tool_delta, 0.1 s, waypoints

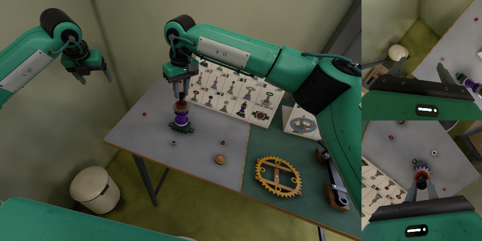R 2 364 476, 1 100 -1, -87 0 -49, 27. L -317 337 525, -5 94 34, 99 0 15, 86. Base. Camera 560, 0 73 68, 100 0 0

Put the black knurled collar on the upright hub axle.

R500501503500499500474 L500500501 B500500500
